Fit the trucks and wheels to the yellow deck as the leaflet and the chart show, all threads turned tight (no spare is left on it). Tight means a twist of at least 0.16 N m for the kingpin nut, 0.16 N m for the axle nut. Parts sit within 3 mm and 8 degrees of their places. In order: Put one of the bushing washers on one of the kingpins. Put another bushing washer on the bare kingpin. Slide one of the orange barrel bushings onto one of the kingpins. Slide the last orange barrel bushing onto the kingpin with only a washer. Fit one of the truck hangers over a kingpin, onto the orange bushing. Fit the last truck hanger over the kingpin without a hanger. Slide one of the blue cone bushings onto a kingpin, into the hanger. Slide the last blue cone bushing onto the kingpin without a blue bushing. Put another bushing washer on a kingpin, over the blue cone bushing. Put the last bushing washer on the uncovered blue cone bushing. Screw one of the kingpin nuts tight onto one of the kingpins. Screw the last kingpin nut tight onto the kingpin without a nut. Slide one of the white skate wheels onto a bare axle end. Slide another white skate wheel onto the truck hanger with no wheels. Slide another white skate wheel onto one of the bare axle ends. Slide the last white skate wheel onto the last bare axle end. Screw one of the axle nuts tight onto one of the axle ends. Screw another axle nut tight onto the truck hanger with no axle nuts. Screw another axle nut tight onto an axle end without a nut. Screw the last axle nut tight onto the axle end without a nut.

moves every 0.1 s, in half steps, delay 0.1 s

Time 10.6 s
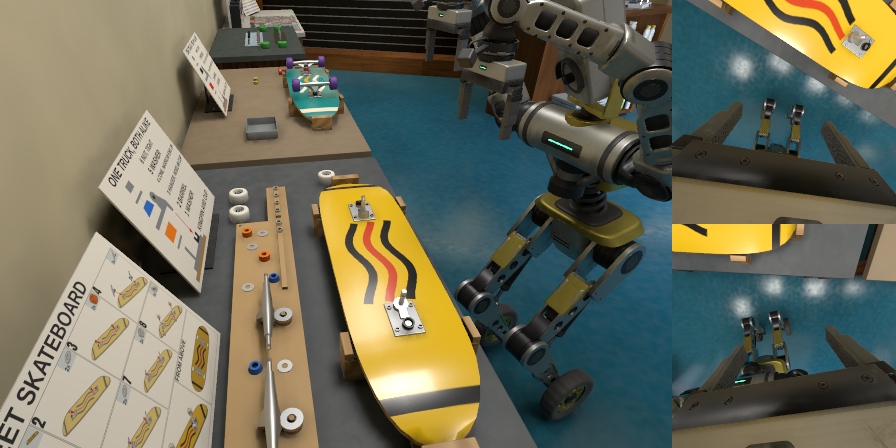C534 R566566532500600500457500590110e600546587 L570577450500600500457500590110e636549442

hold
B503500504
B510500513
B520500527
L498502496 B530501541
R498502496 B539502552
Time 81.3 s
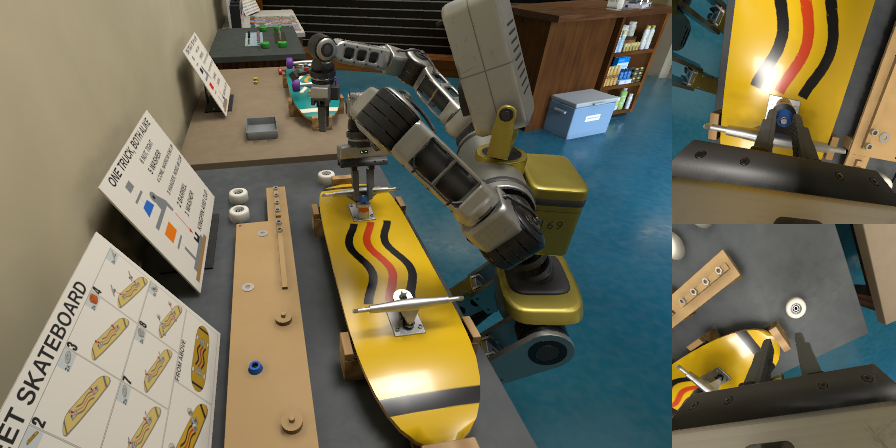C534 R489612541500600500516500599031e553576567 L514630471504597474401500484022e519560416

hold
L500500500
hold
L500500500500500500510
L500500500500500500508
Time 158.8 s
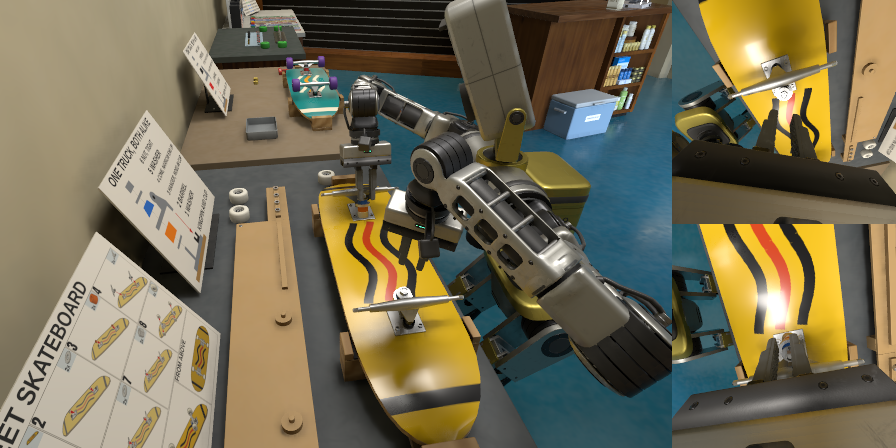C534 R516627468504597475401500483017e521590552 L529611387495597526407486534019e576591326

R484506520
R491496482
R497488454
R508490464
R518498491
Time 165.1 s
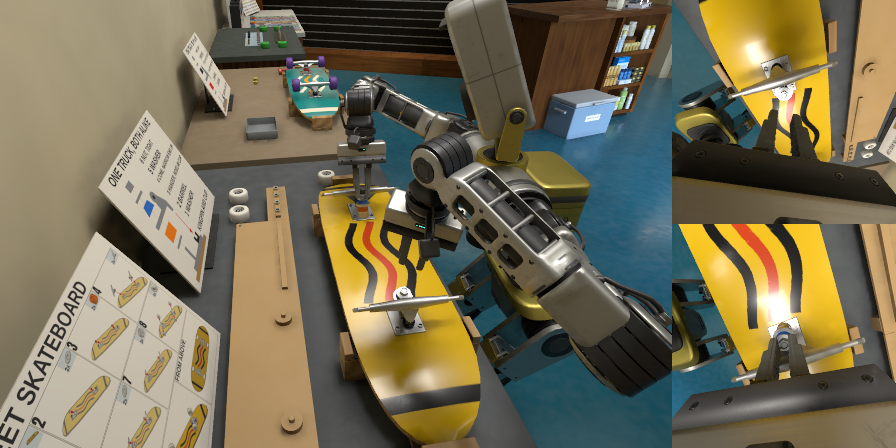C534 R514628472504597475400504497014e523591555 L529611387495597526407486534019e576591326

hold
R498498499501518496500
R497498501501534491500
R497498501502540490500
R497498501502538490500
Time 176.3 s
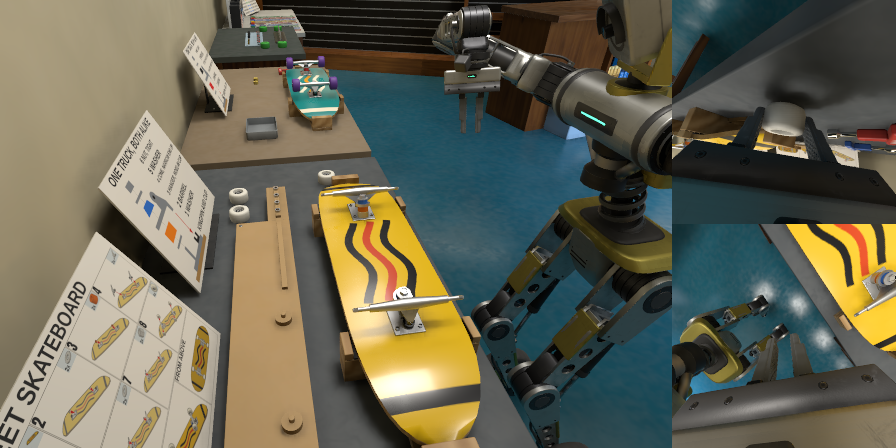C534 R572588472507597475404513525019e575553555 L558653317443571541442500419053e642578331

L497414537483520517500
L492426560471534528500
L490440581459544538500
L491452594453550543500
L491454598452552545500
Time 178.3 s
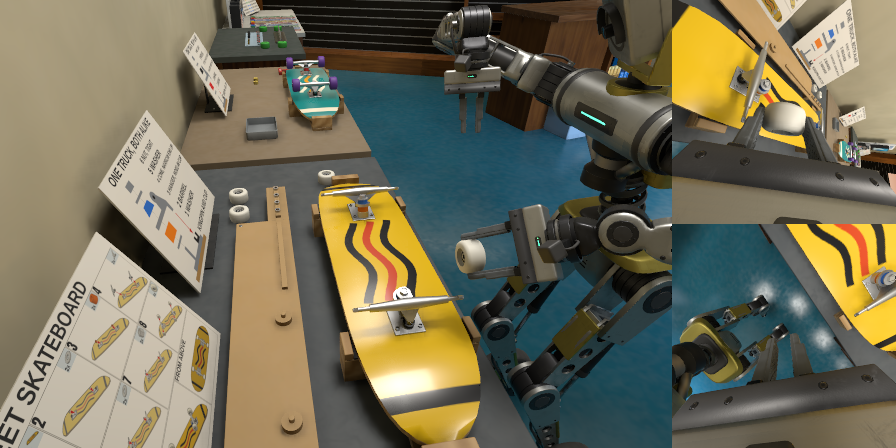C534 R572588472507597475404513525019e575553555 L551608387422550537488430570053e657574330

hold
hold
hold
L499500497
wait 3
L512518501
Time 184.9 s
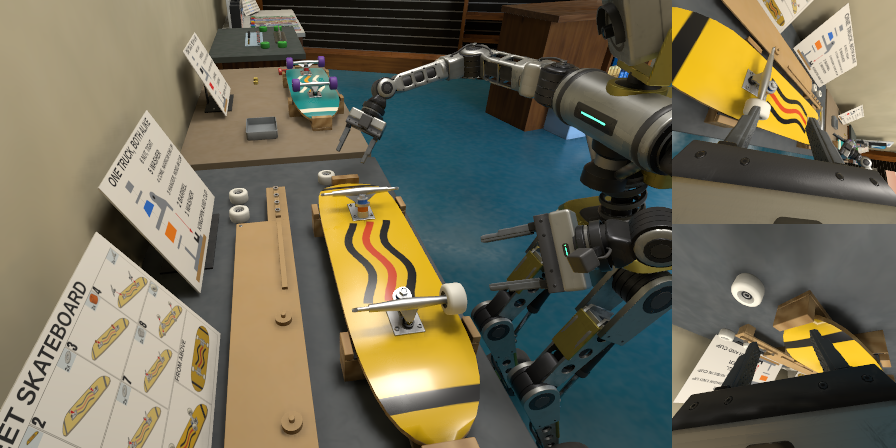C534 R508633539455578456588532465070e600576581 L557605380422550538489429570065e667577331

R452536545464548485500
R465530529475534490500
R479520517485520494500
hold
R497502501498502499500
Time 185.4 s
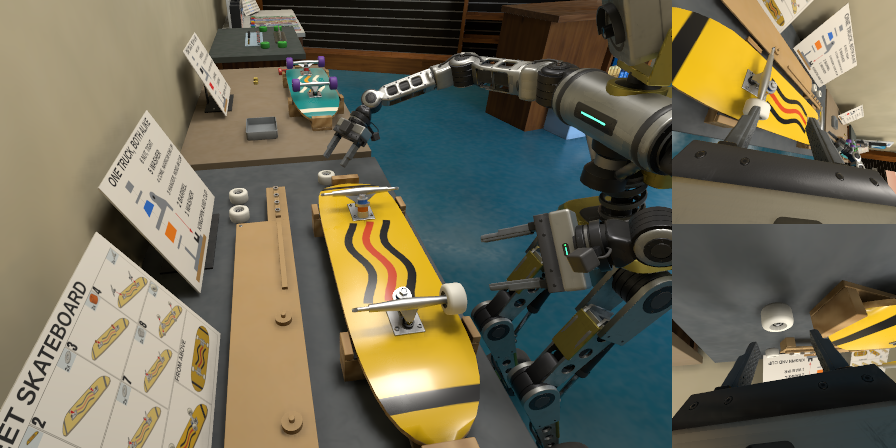C534 R495643552446571455565502424070e593581576 L557605380422550538489429570065e667577331

hold
hold
hold
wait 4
R494514498
R487528494
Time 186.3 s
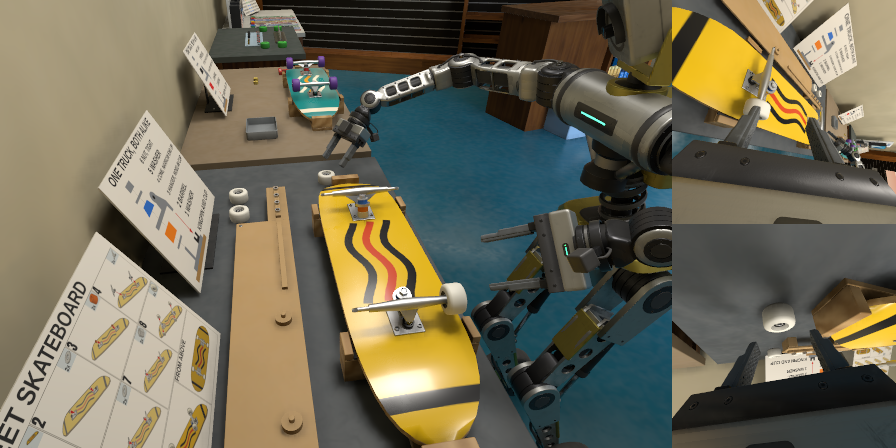C534 R495643552445571455564500423070e593581576 L557605380422550538489429570065e667577331

R482538490
R482540490
R484538489
R486534488502500501500
R488526489
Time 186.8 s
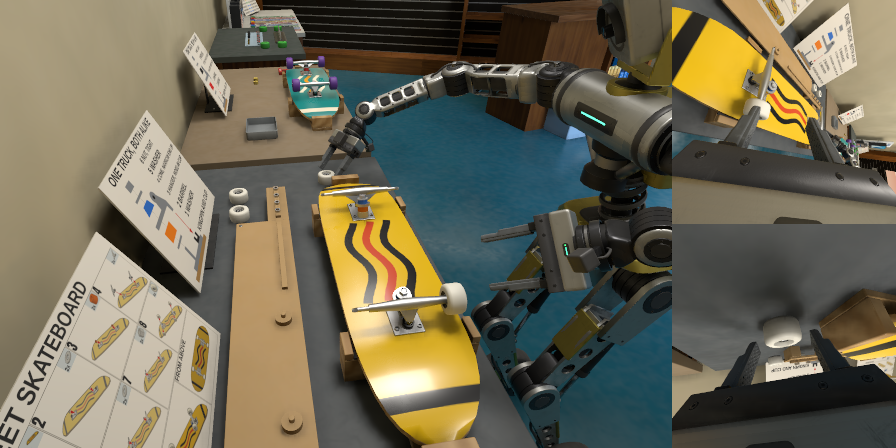C534 R491652550446571455564500423070e587586571 L557605380422550538489429570065e667577331

R492520494
R495510497
hold
R500500500
hold
R500500500500500500460
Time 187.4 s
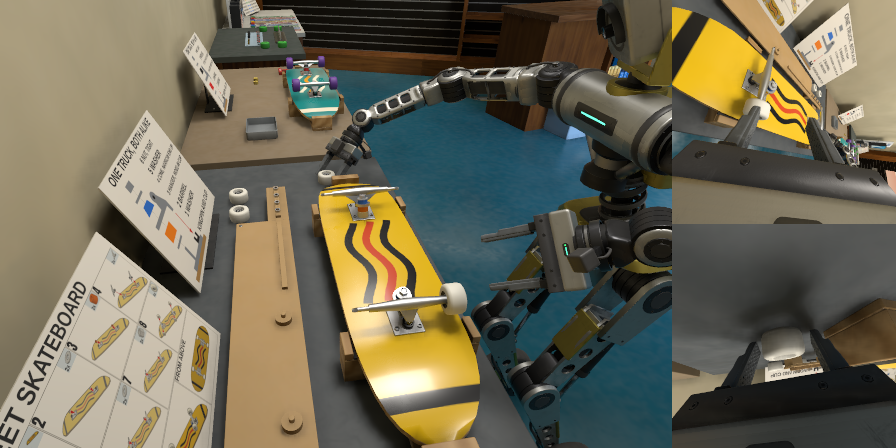C534 R489657548445571455564500423070e585589568 L557605380422550538489429570065e667577331

R500500500500500500460
R500500500500500500460
R500500500500500500490
R500496500500500500490
R500484500500500500490
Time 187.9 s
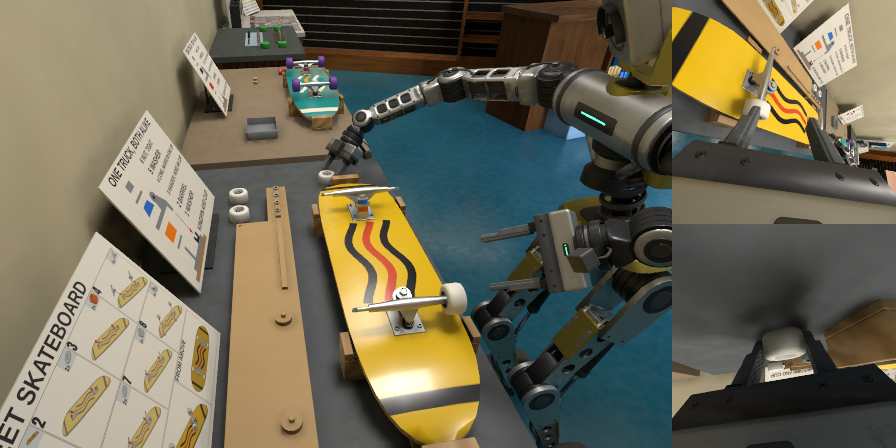C534 R489657548445571455564501423053e585589568 L557605380422550538489429570065e667577331

R499468502
R500444500
R502424497503498502500
R511420484515488510500
R522426469528476519500 L502500501
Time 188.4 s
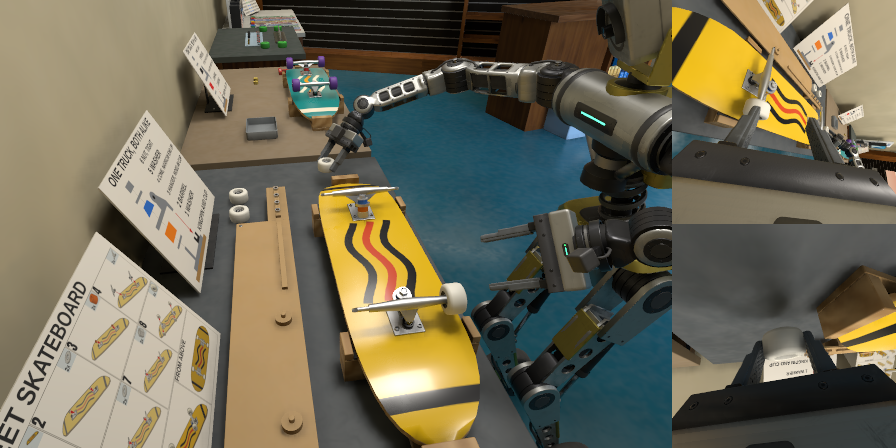C534 R489643548445571456565503424053e587583572 L557605380422550538489429570065e667577331

R532444454546464529500
R539460444558456535500e533464523 Le501500498
R542470436564452534500
R544472433567450534500
R546472434569448531500
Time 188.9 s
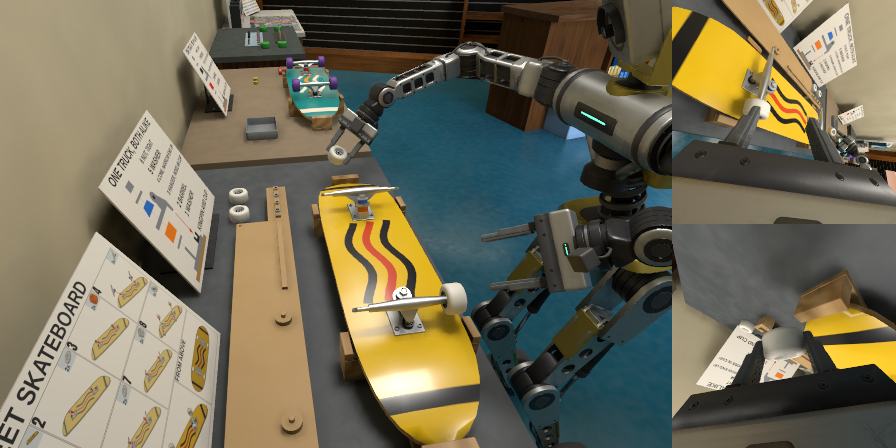C534 R498631534438572469578552465053e596574578 L558605380422550538489429570065e667577331

R544470436570448529500
R543470438572450526500
R543470438575450522500
R542470436574452520500e467474477
R543470435575452515500
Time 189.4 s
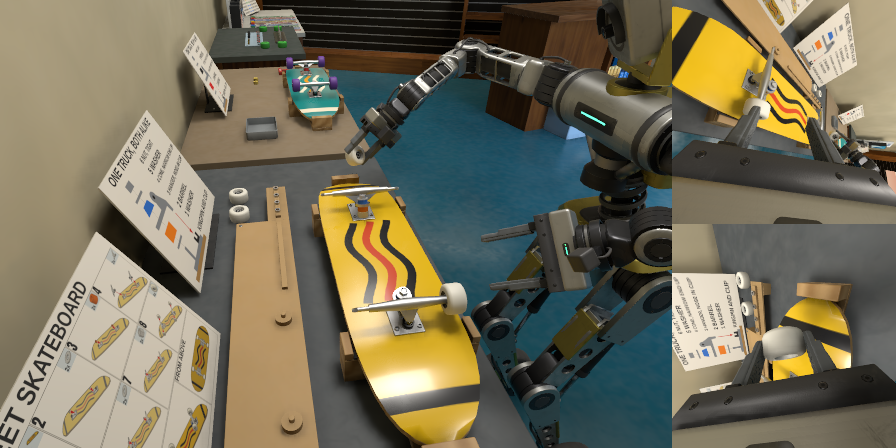C534 R509624519432572485564568535053e596571578 L558605380422550538489429570065e667577331

R544470436577452512500
R546472437576452509500
R545472439576454506500
R544470436578456503500e437442422
R544470436579456499500e440430405
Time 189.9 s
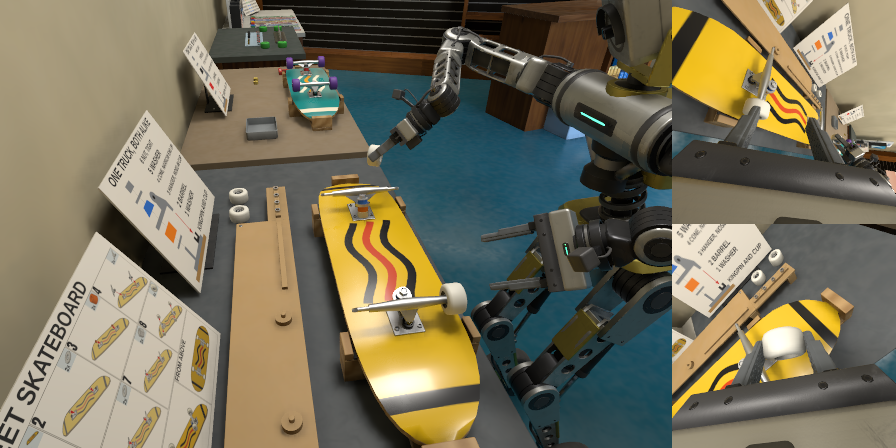C534 R522615500426567505524520595053e583562567 L558605380422550538489429570065e667577331

R543472438578458496500
R541478444571462493500 L500500500
R536484452561468493500
R524490465545478495500
R516498477529486496500
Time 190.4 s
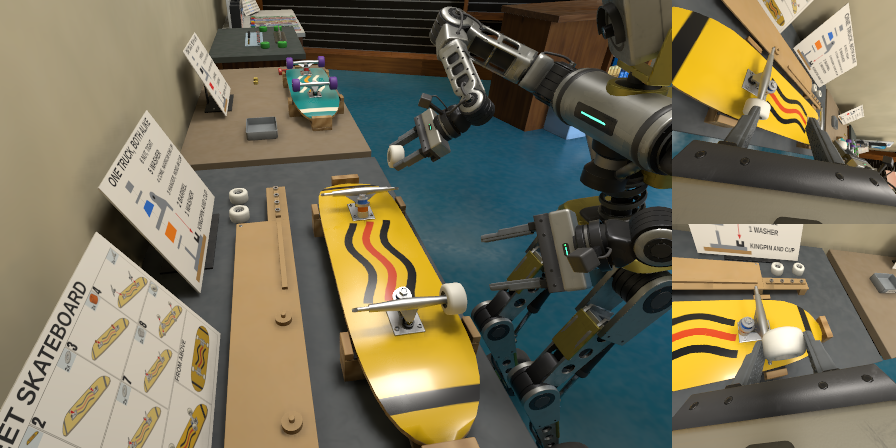C534 R533609485424562521490458590053e570547542 L558605380422550538489429570065e667577331

R508502488514492497500
hold
R500500500
hold
hold
R512516504e498502496
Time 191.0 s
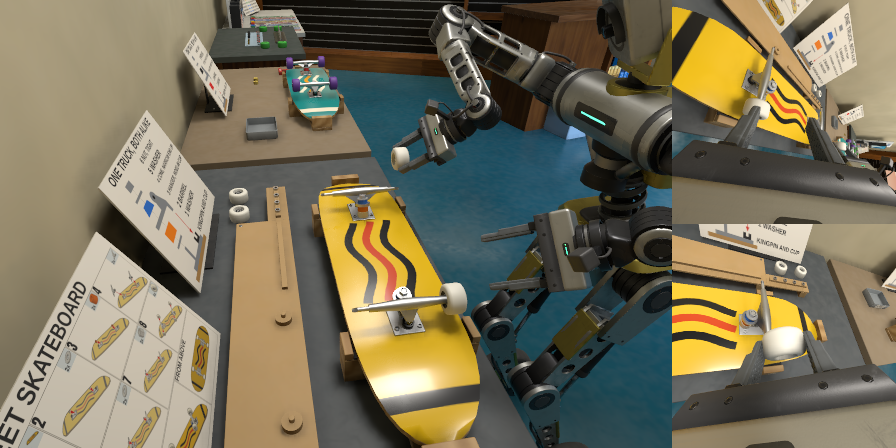C534 R534609483424561523485449585053e569545535 L558605380422550538489429570065e667577331

R524536507e492510490
R533550508
R530558509
R520560506498500499500
R508558503
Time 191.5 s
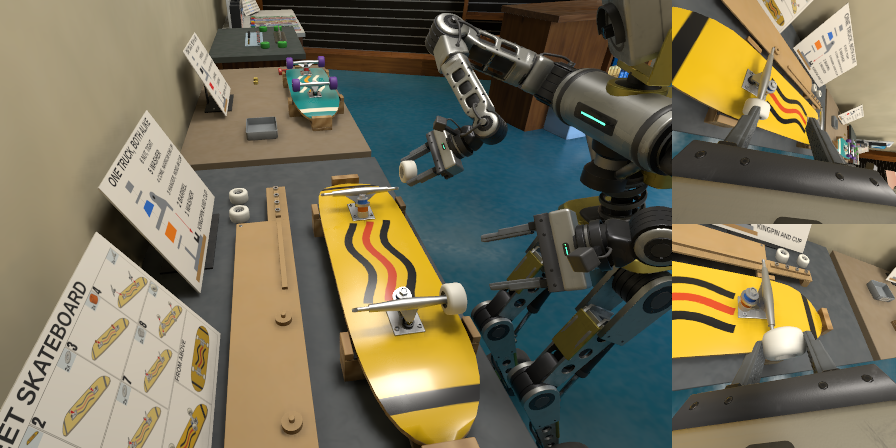C534 R540619485424561523485450585053e566549532 L558605380422550538489429570065e667577331

R500548500
R497536498e491518484
R494520498
R491506499
R487500498
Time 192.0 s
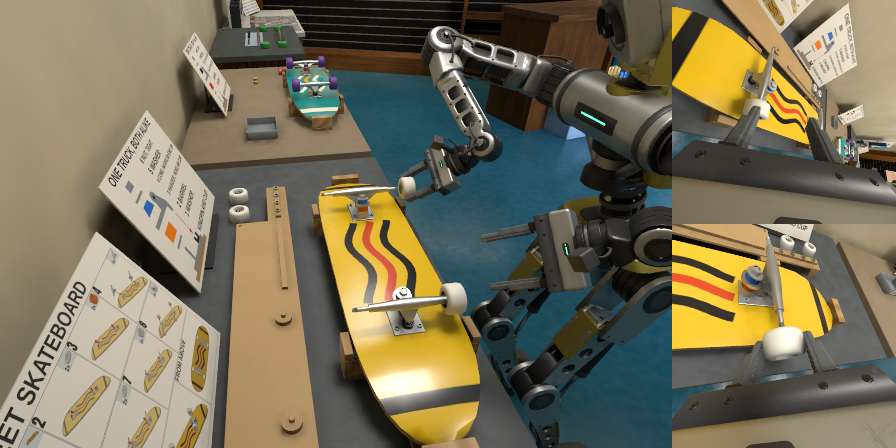C534 R540630485424561522485450585053e563556529 L557605380422550538489429570065e667577331

R484498499
R483498496
R485498497
R490500498
hold
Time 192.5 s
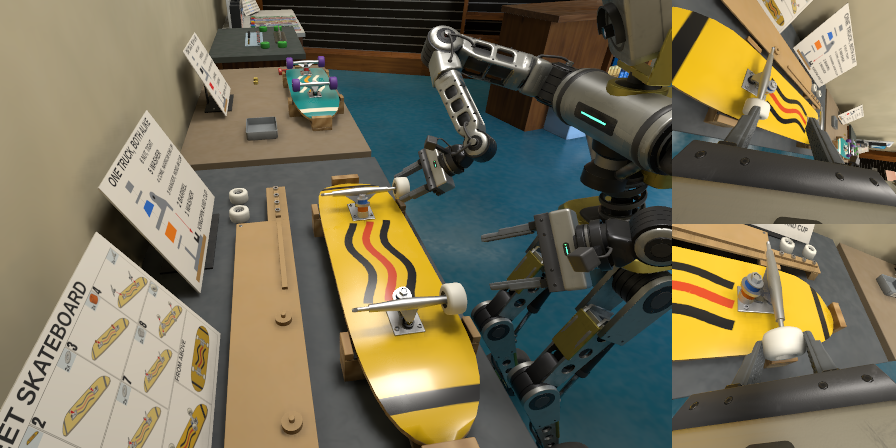C534 R536630484424561522485450585053e563556530 L558605380422550538489429570065e667577331

hold
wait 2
R490500498
R479500495
R475500495
R479500495
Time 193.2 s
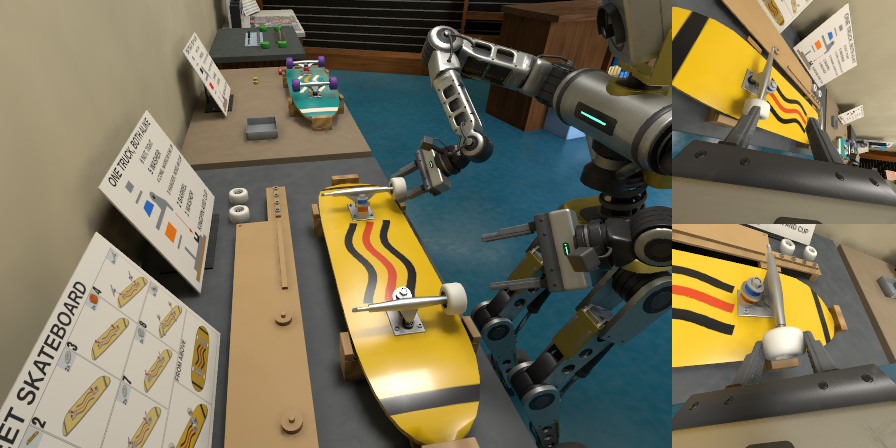C534 R534630484424561523485450585053e563556530 L558605380422550538489429570065e667577331

R485500497
R491500496
hold
R497500498
hold
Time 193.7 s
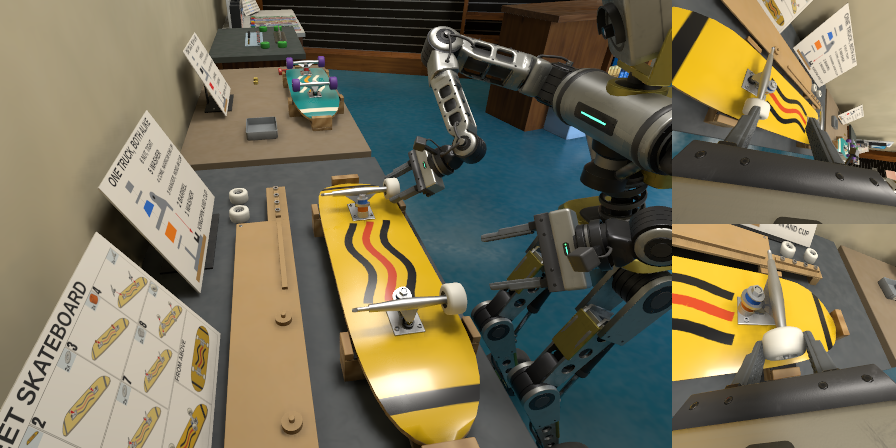C534 R531630483425562523485450585053e563556530 L558605380422550538489429570065e667577331

hold
R500500500500500500500
hold
hold
hold
R498500499500500500512
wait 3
R503498499
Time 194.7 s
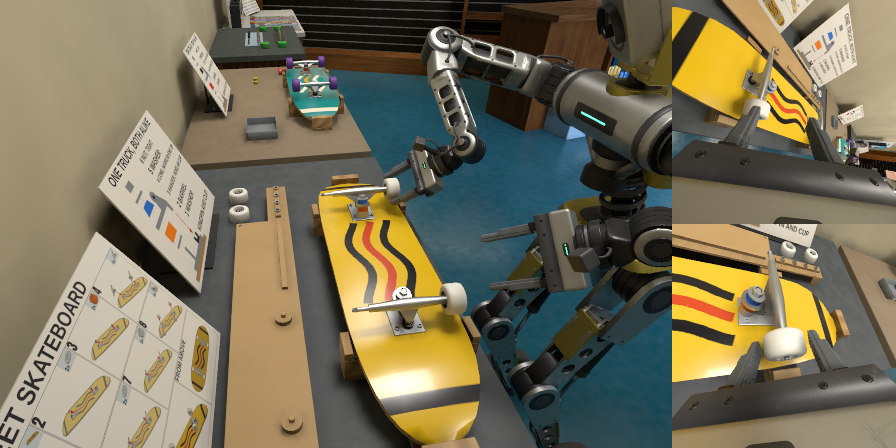C534 R530630483425562523485450585065e563556530 L558605380422550538489429570065e667577331

R512490496500498500500
R523480492
R535472488
R541462487
R534448489
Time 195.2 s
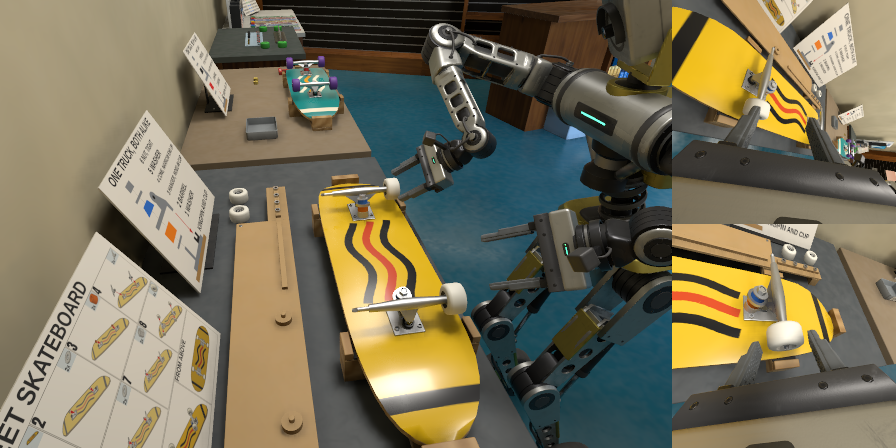C534 R535626481424562522484450585065e563554529 L558605380422550538489429570065e667577331

R521448495e512466501
R508470498
R503492499
hold
hold
B502500501
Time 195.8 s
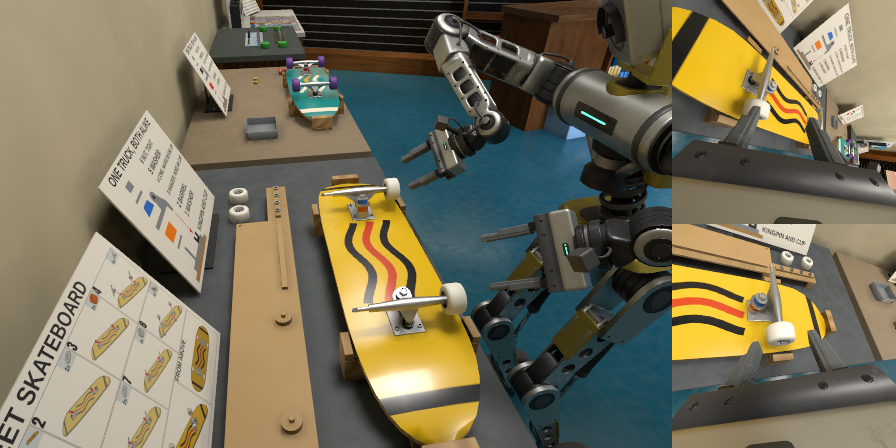C534 R540617480424562522484450585065e565549529 L557605380422550538489429570065e667576331

B510500507
B522500516
B536501526
L497502498 B547502534
R497502498 B556502540
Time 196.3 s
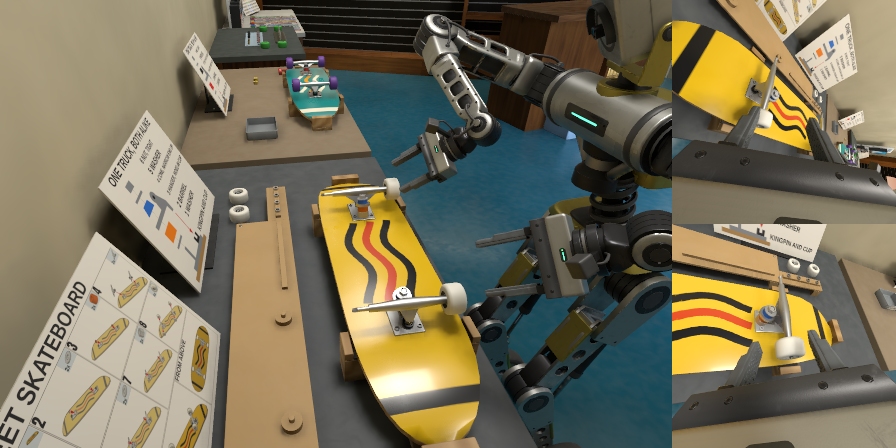C534 R534617475424561520482450585065e554549524 L554605376421550536487429569065e665576331

B561502545
B564502547
B563503546
B559503543
B553502538
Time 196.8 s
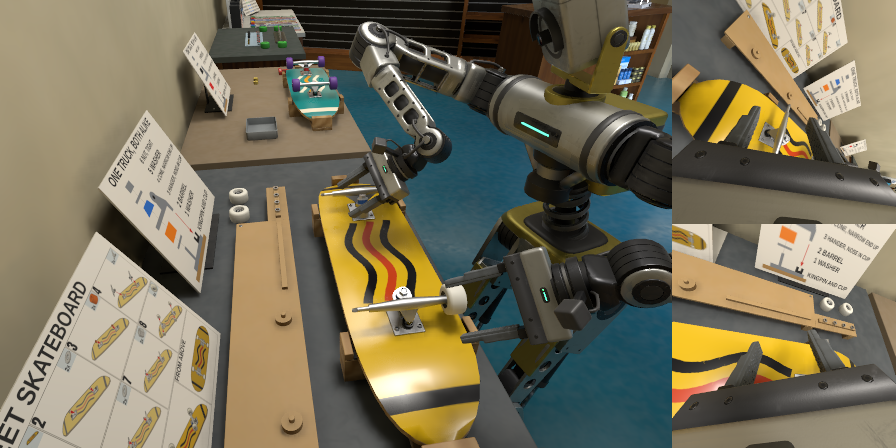C534 R499617445422562506467450580065e514549499 L537605351416550521475429566065e655576326

B544501532
B532501524
B519501515
L503498502
hold
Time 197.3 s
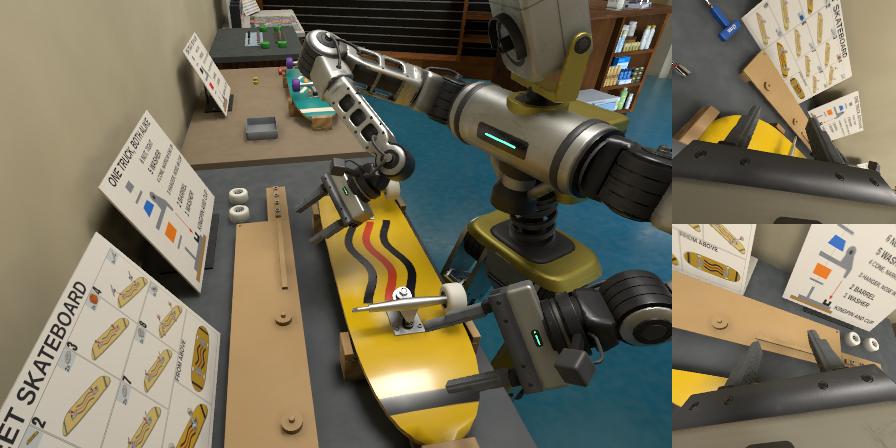C534 R481617424421562498459450576065e490549478 L529605334414550512468429563065e648576322

hold
hold
hold
R499500502
L500500500
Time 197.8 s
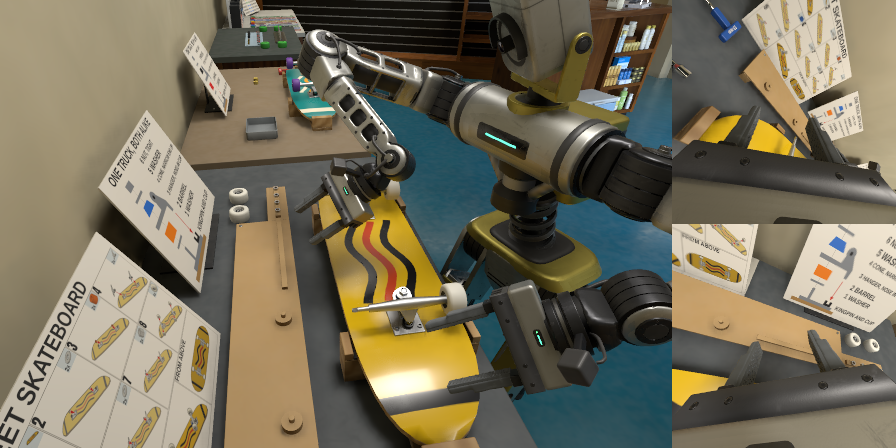C534 R482617424421562498459450576065e491549478 L529605334414550512468429563065e649576322

hold
hold
hold
R488506521512496496505
R473514547525494493500
R458520571537490489500
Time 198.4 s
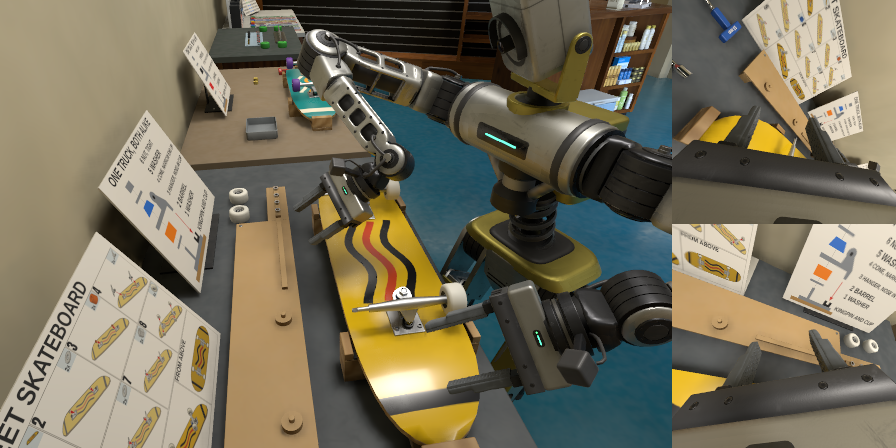C534 R481618426422562499458448574070e490549480 L529605334414550512468429563065e648576322

R449524584545488487500
R445526593550484484500e502514584
R442526598551484479500e502538599
R441528603550482476500e508550598
R439528602551482475500e512554588
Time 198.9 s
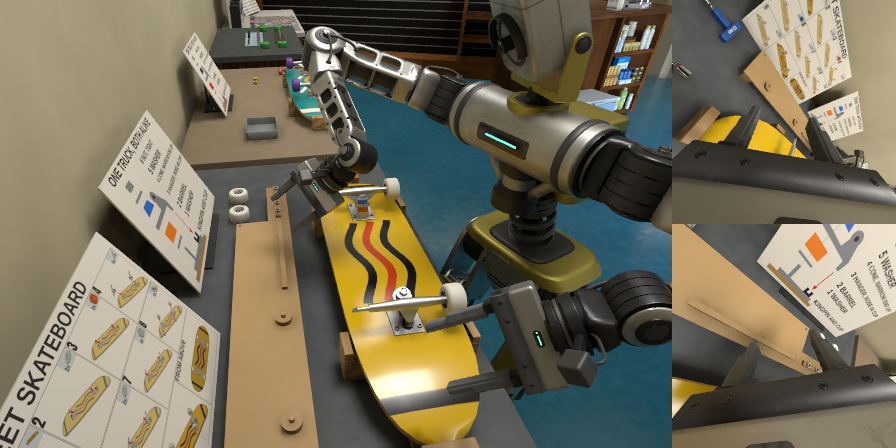C534 R469623445429569515444432547070e491552501 L529605334414550512468429563065e648576322

R442528601550480474500e516550575
R442526601548480473500e519544564
R442526601546480469500e520532552
R441526600546480466500e515526537
R442526598544480465500e510522524
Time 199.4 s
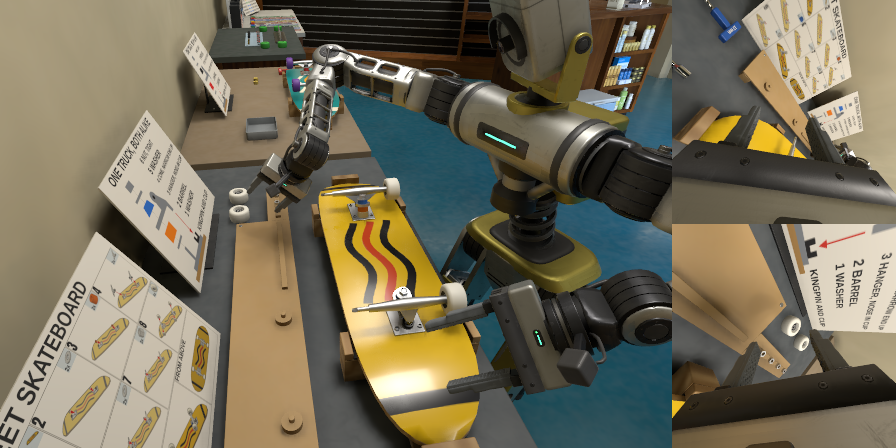C534 R452631475444574538421439501070e495564520 L529605334414550512468429563065e648577322

R442526598541480462500e507522517
R443526599537480460500e505518511
R444524598536480459500e498512499
R449524588532480464500e492514490
R453524575526484469500e490518486
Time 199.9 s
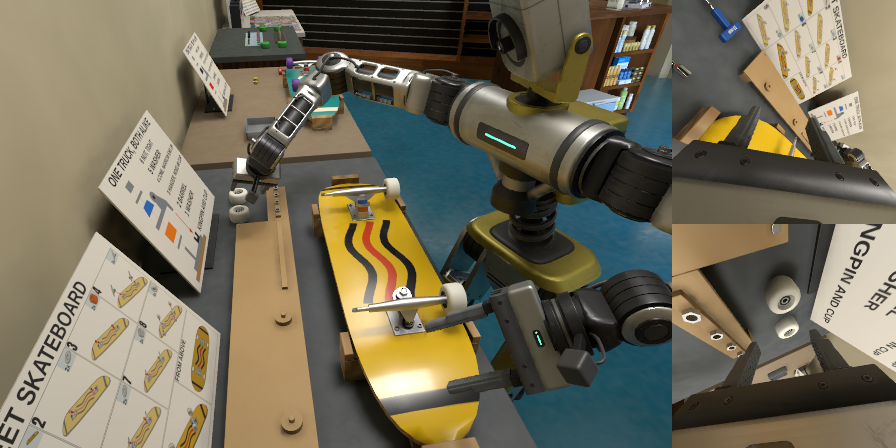C534 R436638502462573556408476469070e497569524 L529605334414550512468429563065e648577322

R467522555519488476500e490520486
R478516536511492484500e494516491
R489508516e498508496
R495502504501498498500
hold
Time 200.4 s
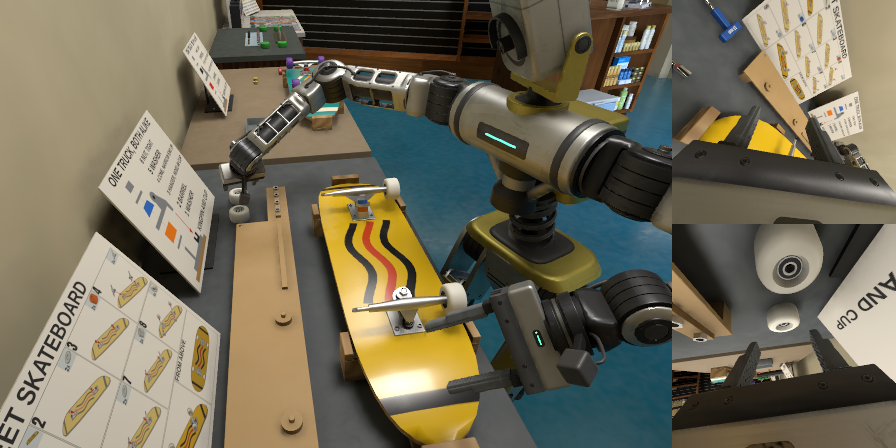C534 R429643516471571564409500459070e495573522 L529605334414550512468429563065e648576322

hold
hold
R497512505
R493526510
R490538515
R490540518
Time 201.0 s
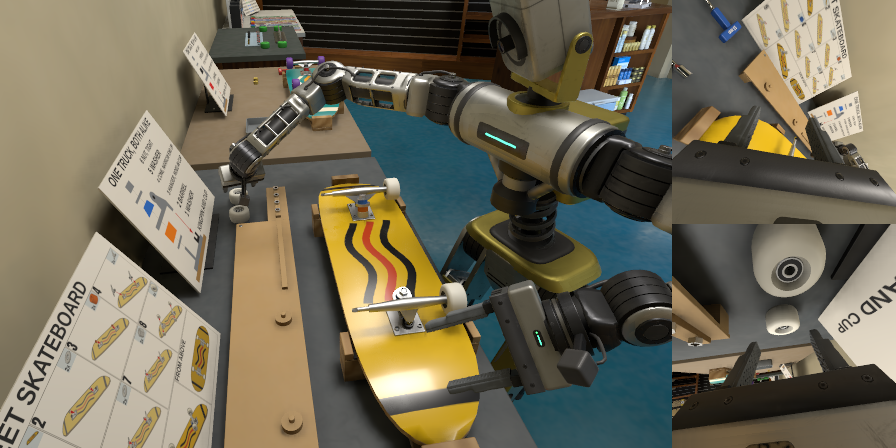C534 R428646517471571564409500459070e495574521 L529605334414550512468429563065e648576322

R490536518
R491532516
R495526511
R497520508
R497510505
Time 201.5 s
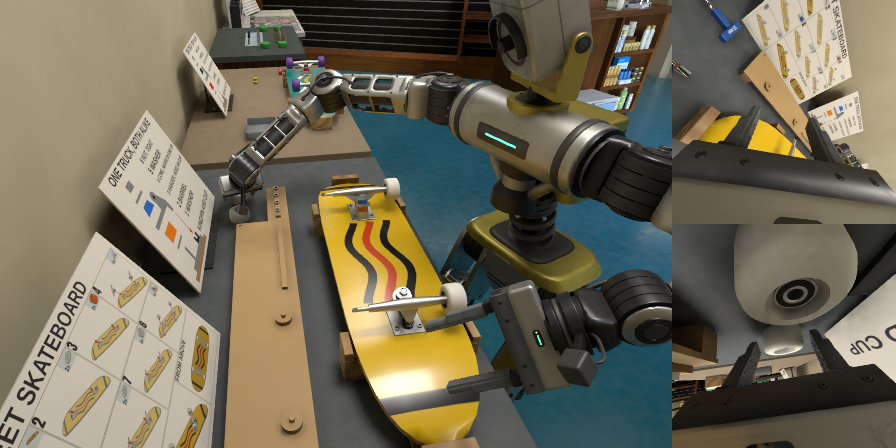C534 R425655521471571564409500459070e494579519 L529605334414550512468429563065e648576322

hold
hold
hold
R502500501500500500460
R500500500500500500460
R500500500502500501460
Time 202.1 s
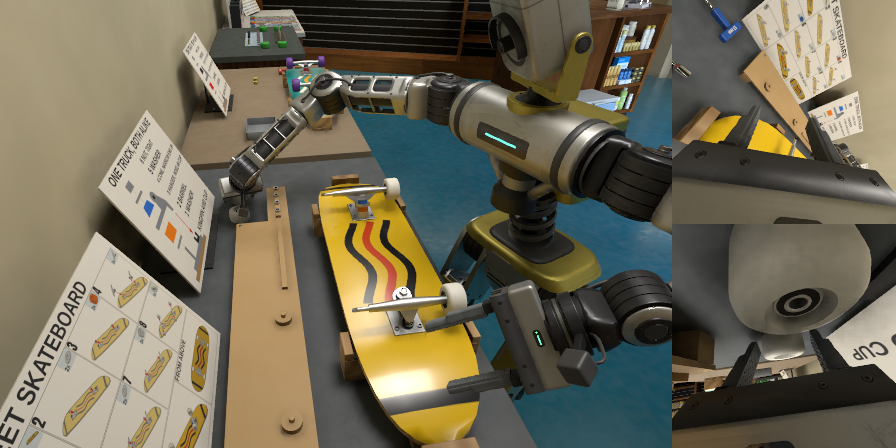C534 R425656522471571564409500459062e494579518 L529605334414550512468429563065e648576322

R500500500500500500490
R500492500500500500490
R500478500500500500490
R510464492498496492500
R527456482497492476500
